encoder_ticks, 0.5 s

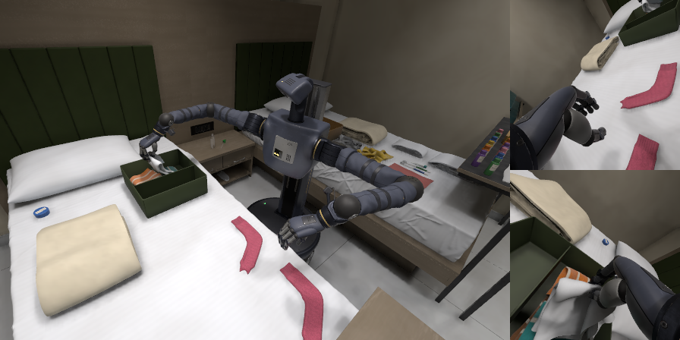R joints 126 93 -121 96 76 -54 20, 511 -565 747, 10 -2 -100, 97 -21 10, 2, tips 11 37 124, 22 52 126, 5 55 127, -13 49 123, -27 48 110. L joints 107 74 -100 103 116 -52 -28, 531 290 800, 11 -13 -99, -62 76 -17, 38, tips 15 -20 124, 21 -73 125, 4 -73 125, -13 -74 122, -27 -76 109. Torso joints 415. Base. Camera 1055 478 1437, -68 -47 -56, -60 79 7
3479,3102,666,3142,2907,1439,2279,2,11,37,124,22,52,126,5,55,127,-13,49,123,-27,48,110,3270,2891,906,3222,3366,1456,1731,38,15,-20,124,21,-73,125,4,-73,125,-13,-74,122,-27,-76,109,415,0,0,2048

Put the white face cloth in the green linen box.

3440,3057,642,3097,2902,1522,2303,0,21,79,101,18,27,113,5,40,119,-12,47,122,-27,48,110,3270,2891,906,3222,3367,1456,1731,38,15,-19,125,21,-74,126,4,-74,125,-13,-73,121,-27,-76,109,415,0,0,2048
